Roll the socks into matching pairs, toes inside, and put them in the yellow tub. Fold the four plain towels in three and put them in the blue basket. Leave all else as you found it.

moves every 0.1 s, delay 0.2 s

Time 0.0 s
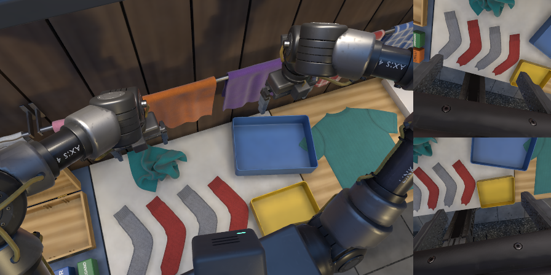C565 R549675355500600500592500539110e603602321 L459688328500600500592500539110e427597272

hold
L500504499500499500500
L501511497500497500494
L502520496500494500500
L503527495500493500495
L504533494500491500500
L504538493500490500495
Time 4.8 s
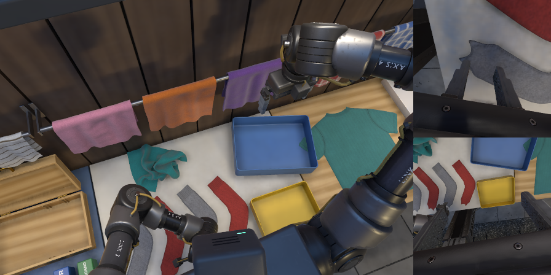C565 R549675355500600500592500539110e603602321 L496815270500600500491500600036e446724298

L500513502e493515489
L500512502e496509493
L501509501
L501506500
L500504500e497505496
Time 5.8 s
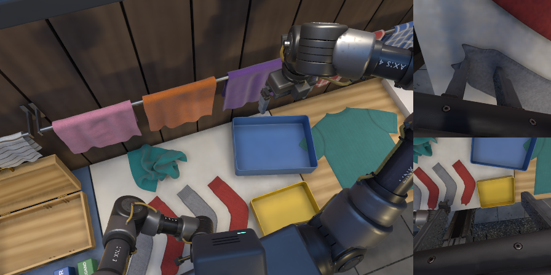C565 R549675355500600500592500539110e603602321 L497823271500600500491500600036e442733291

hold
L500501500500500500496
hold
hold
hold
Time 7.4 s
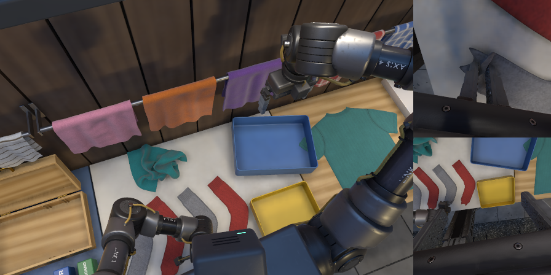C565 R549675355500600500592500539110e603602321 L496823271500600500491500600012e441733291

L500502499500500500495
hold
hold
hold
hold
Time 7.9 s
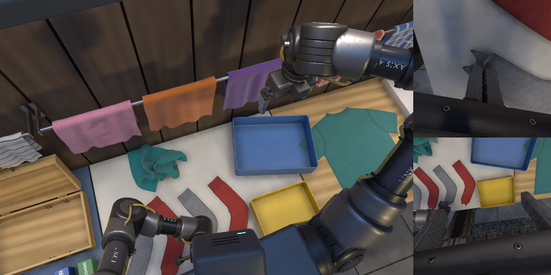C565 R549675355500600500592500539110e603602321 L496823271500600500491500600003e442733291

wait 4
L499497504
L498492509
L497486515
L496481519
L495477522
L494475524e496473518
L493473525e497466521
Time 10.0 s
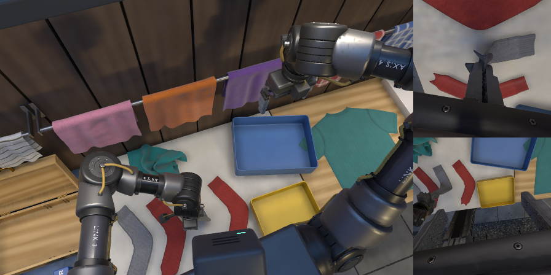C565 R549675355500600500592500539110e603602321 L486783302500600500491500600003e432688311

L487455527
L488461524
L489468522
L490476521
L490483518
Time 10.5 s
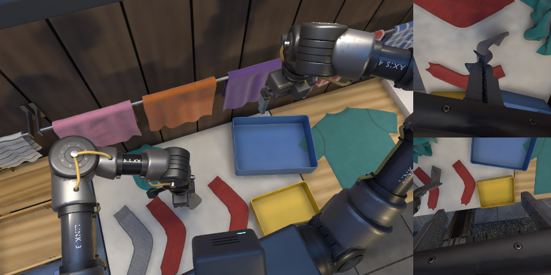C565 R549675355500600500592500539110e603602321 L479758317500600500491500600003e424662310

L489491514
L487496510
L482498508
L477498505
L473499502
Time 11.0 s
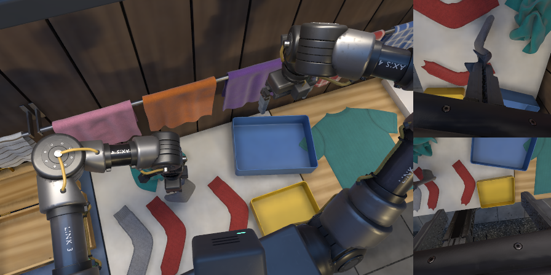C565 R549675355500600500592500539110e603602321 L474752324500600500491500600003e421658308

L470499500
L467499499
L465498497
L463499496
L462499495
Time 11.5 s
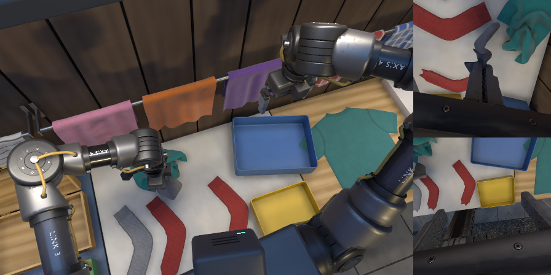C565 R549675355500600500592500539110e603602321 L461751326500600500491500600003e409657304

L463499494
L464499494
L466499494
L467499494e479495483
L471499494
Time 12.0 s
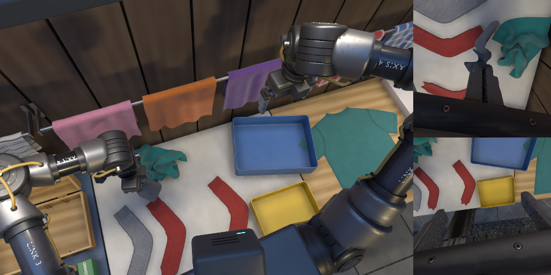C565 R549675355500600500592500539110e603602321 L441751323501600500491500600003e392656294

L476500495
L480500496
L485500497
L492500499
hold
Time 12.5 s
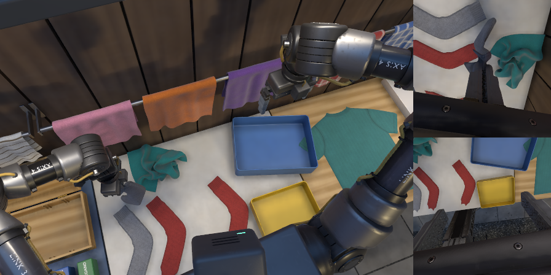C565 R549675355500600500592500539110e603602321 L429751321500600500491500600003e384655288

L500499500
hold
hold
hold
hold
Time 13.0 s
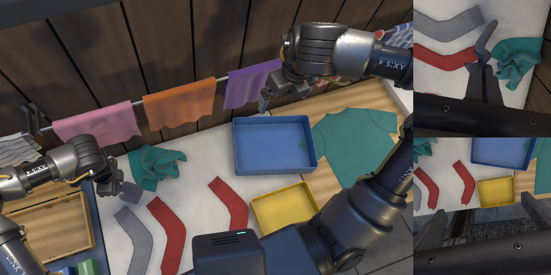C565 R549675355500600500592500539110e603602321 L426751320500600500491500600003e383655286

hold
hold
hold
hold
hold
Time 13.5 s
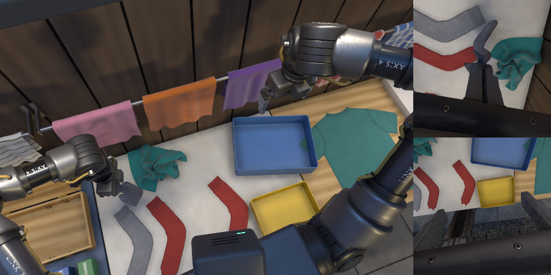C565 R549675355500600500592500539110e603602321 L426751320500600500491500600003e383655286

hold
hold
hold
hold
hold
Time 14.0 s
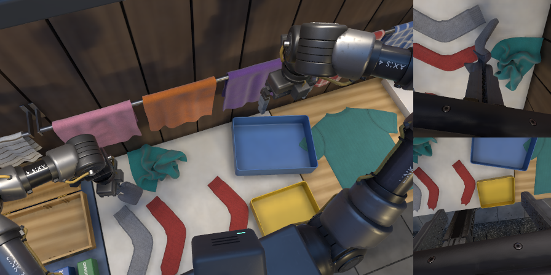C565 R549675355500600500592500539110e603602321 L426751320500600500491500600003e383655286

hold
hold
hold
hold
hold
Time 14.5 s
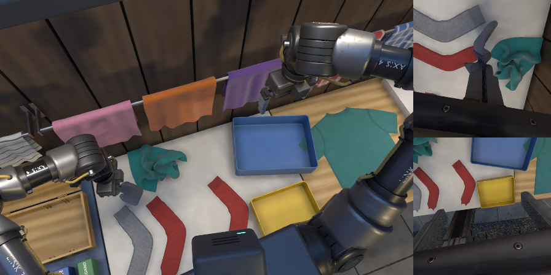C565 R549675355500600500592500539110e603602321 L426751320500600500491500600003e383655286

hold
hold
hold
hold
hold
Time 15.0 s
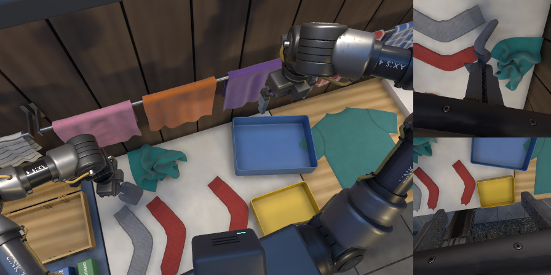C565 R549675355500600500592500539110e603602321 L426751320500600500491500600003e383655286

hold
hold
L497501499
L493503498500499500500
L490504498500497500500
L487505497500496500500
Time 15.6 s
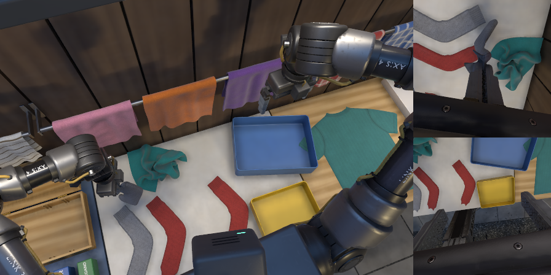C565 R549675355500600500592500539110e603602321 L426751320500600500491500600003e383655286

L486505496500497500500
L486506496500497500500
L489507497
L491508497500498501500
L494508496
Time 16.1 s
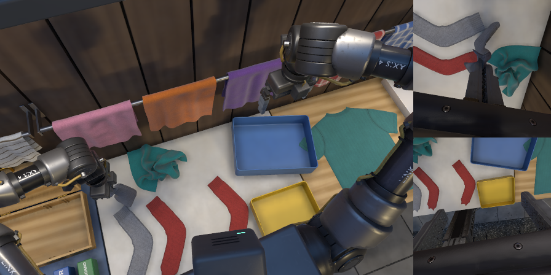C565 R549675355500600500592500539110e603602321 L419754319500600500486500599003e378657282

L497509495
L499511491
L501513488
L503515485
L504516483
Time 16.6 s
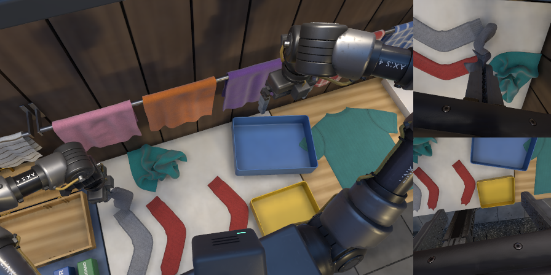C565 R549675355500600500592500539110e603602321 L417758316499600500484500599003e377660281

L505516482
L505516482
L506517481
L505517482500500499500
L504517482
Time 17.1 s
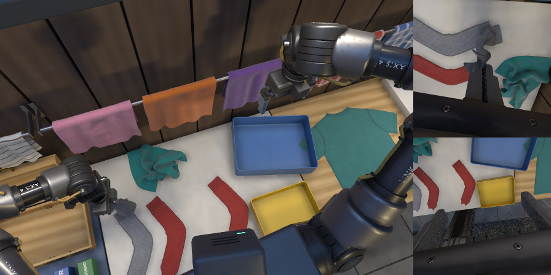C565 R549675355500600500592500539110e603602321 L419767307499600500484500599003e375668280

L504517482e498511499
L504518482
L504518482
L504518482
L504518481500501500500
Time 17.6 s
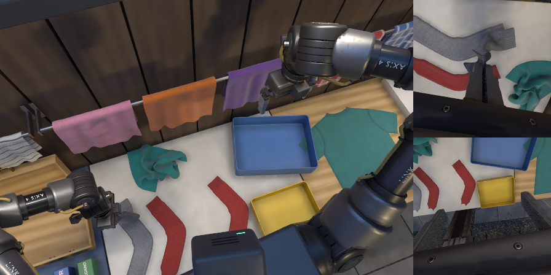C565 R549675355500600500592500539110e603602321 L422775298500600500485500599003e374675279

L505519480
L505519480
L505520481500501500500
L505519481
L505519480
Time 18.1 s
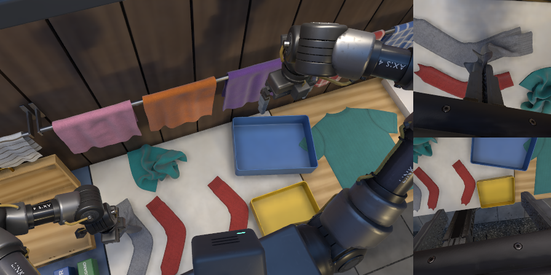C565 R549675355500600500592500539110e603602321 L424784290500600500485500599003e373682277

L504519480
L504519481500501500500e499522492
L504518482e499526488
L504518482500501500500e499526487
L504517483
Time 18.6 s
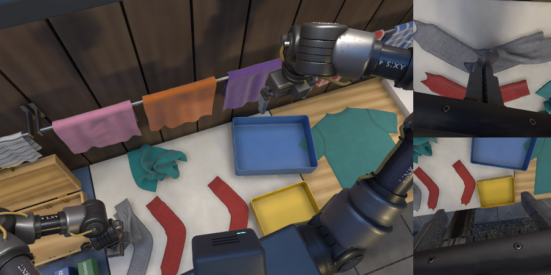C565 R549675355500600500592500539110e603602321 L426794280500600500487500599003e373692274

L504517483
L505517483500501500500
L505518482
L504518482500501500500
L504518482
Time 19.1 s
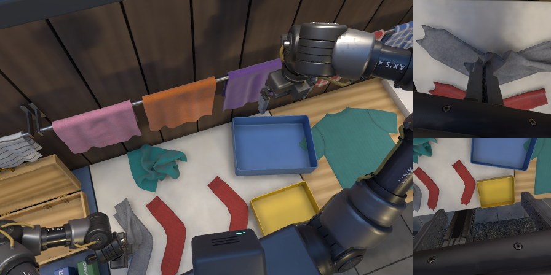C565 R549675355500600500592500539110e603602321 L428804271500600500488500599003e373705268

L504518481500501500500e500521482
L504518482e499523477
L504517483500501500500e499521478
L504516484e500517483
L504515485e500513487
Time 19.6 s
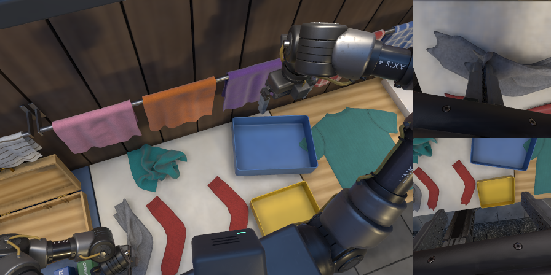C565 R549675355500600500592500539110e603602321 L430813262500600500490500599003e373716260

L503513487500501500500
L503511489
L502509490
L502507492
L501504496
